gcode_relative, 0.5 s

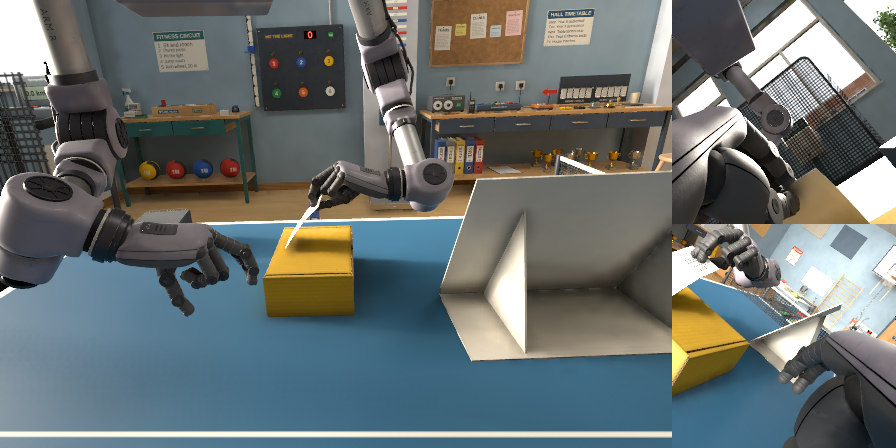R 257 -11 132, -6 37 -93, -6 93 37, 80, tips 15 -1 124, 25 94 126, 5 94 125, -11 40 66, -27 38 59. L 21 172 168, -18 -77 -62, 12 60 -79, 0, tips 15 -42 123, 21 -53 125, 5 -54 124, -12 -43 56, -28 -40 51. Base. Camera 766 55 401, -92 19 -35, 21 98 -4

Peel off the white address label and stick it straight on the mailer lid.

T1 G91 G1 X0.0 Y0.0 Z0.0 A0.0 B0.0 C0.0 S79.9
T2 G91 G1 X5.6 Y21.8 Z-29.3
